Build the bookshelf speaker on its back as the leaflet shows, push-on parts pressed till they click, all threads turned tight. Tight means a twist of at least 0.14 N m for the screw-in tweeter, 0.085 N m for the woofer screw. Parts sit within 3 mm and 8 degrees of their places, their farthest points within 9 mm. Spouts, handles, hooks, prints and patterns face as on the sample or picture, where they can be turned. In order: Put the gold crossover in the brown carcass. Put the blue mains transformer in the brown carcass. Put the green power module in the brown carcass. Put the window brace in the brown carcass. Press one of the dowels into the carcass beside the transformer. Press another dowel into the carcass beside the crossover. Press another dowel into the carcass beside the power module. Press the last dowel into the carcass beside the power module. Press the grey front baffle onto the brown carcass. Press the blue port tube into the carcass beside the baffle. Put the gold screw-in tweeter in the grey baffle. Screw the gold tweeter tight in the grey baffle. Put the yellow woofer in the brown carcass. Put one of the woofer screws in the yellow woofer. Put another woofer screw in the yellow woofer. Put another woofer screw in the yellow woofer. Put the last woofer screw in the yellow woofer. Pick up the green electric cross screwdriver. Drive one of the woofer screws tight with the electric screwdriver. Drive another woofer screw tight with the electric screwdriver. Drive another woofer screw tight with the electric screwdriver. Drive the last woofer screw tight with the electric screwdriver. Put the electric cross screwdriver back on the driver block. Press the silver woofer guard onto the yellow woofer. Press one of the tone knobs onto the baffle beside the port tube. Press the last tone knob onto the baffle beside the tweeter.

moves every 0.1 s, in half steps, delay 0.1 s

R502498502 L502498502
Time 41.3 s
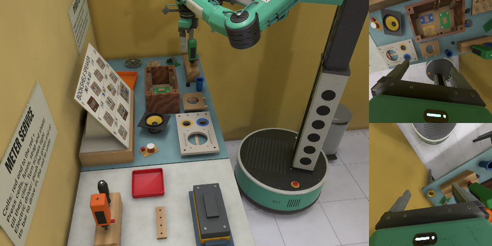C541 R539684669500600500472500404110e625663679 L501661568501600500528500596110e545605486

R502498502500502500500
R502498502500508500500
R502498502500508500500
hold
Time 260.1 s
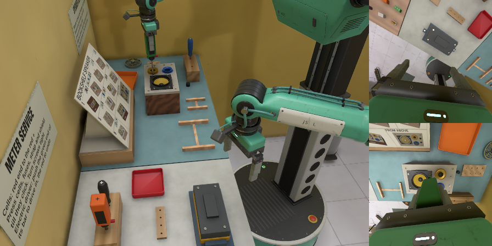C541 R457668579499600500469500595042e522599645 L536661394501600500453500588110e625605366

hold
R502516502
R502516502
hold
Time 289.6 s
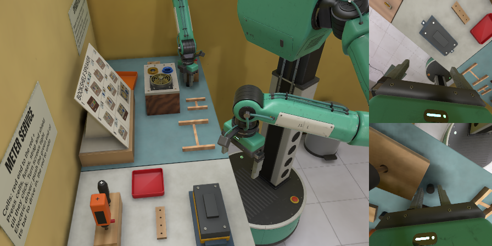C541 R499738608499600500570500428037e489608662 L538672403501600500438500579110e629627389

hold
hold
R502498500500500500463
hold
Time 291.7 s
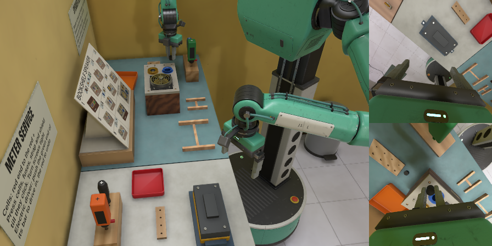C541 R476697607499600500589501454020e478556641 L538672403501600500438500579110e629627389

R477522499498490502500
R493524504
R501516504500498500500
hold
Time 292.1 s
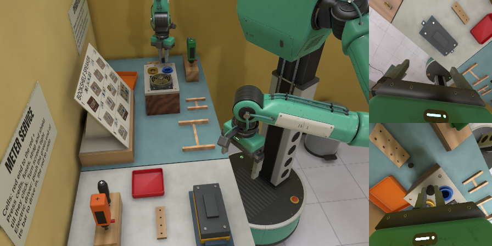C541 R469701606499600500592501461020e474559639 L538672403501600500438500579110e629627389

hold
hold
hold
hold
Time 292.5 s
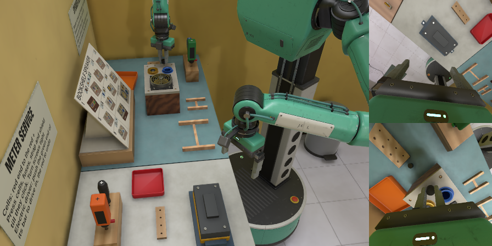C541 R468702606499600500592500461020e474560638 L538672403501600500438500579110e629627389

R504498501
hold
hold
hold
R504502501
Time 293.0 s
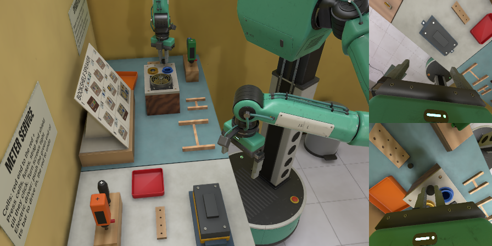C541 R469702606499600500592500461020e474560639 L538672403501600500438500579110e629627389

R504506501
R502512502
R502516502
R502520502
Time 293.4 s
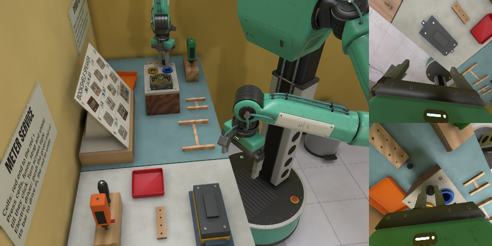C541 R469704606499600500592501461020e474562640 L538672403501600500438500579110e629627389

R505524503
R505520503
R505524505
R505526505
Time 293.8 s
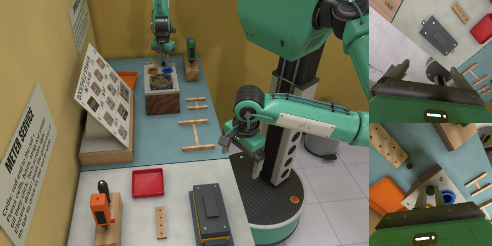C541 R469706606499600500592501462020e474566642 L539672403501600500438500579110e629627389

hold
R505526505
hold
R505522505
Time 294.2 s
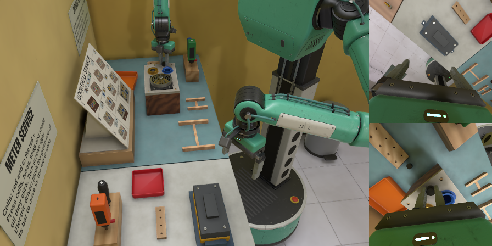C541 R469706606499600500592501462020e474566642 L539672403501600500438500579110e629627389

R505510503500500500500
R504498501
R504494501
hold
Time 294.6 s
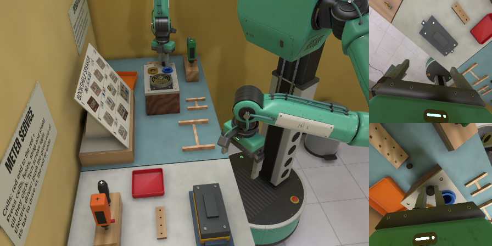C541 R469706606499600500592501462020e474566642 L538672403501600500438500579110e629627389

hold
hold
R504498501
hold
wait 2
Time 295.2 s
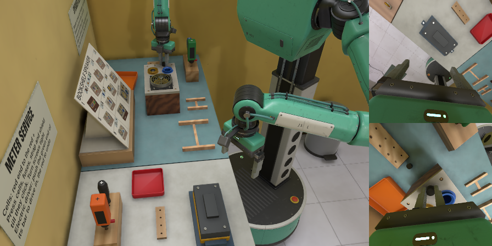C541 R469706606499600500592501462020e474566643 L538672403501600500438500579110e629627389

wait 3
R502498502
R502498502500500500514
hold
hold
R502498500
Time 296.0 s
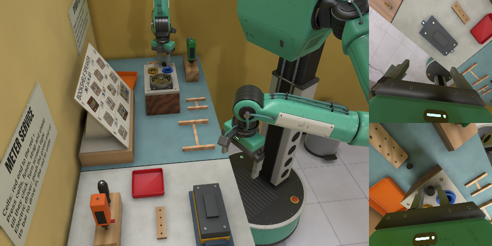C541 R469706606499600500592501462034e474566642 L538672403501600500438500579110e629627389

hold
R504486499500502500500
R502468502502508500500
R501460506504524499500
R500460508507544496500
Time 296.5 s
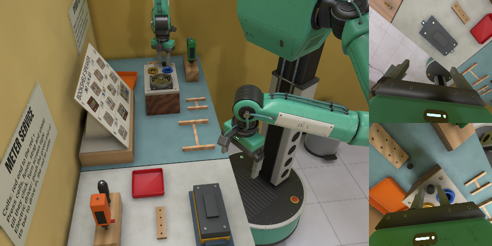C541 R469703606499600501591501459034e475562641 L538672403501600500438500579110e629627389

R495468522508560492500
R485478536510570490500
R481494543510574490500
R481506543508576488500
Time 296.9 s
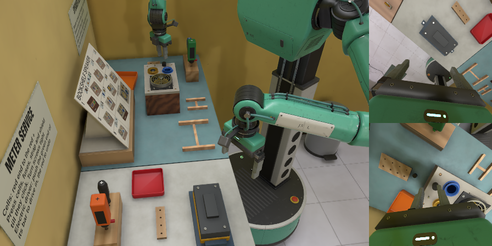C541 R467696611505600506566501425034e475554636 L538672403501600500438500579110e629627389

R481514543505576487500
R482520541503576485500
R485526536501576485500
R484530530499576486500e511552539
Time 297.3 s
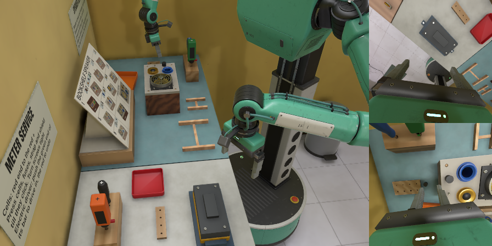C541 R462699620519598503514501401034e478560644 L538672403501600500438500579110e629627389

R487534523497574486500e510554535
R488538519495574487500e512558534
R489542515493576487500e513560532
R492544510491576488500e512556526
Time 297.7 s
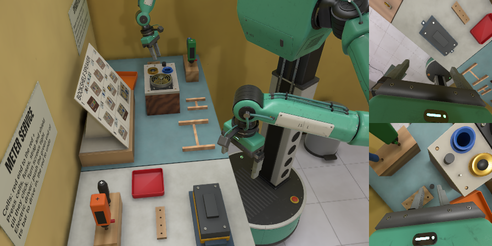C541 R458707626527595487457500410034e481572652 L538672403501600500438500579110e629627389

R495544503490570492500e511554522
R498542498490560494500
R499550496493540497500
R502570500498518498500
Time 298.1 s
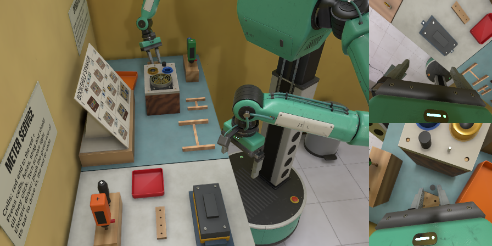C541 R456716627523592468420500440034e483584657 L538672403501600500438500579110e629627389

R502570500
R502552500
R502528500
R504508499500500502500
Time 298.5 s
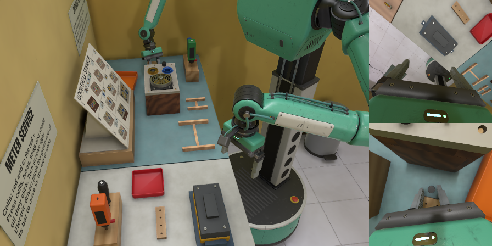C541 R455732627520591463413500451034e486600660 L538672403501600500438500579110e629627389

hold
R502496502
hold
R502504500
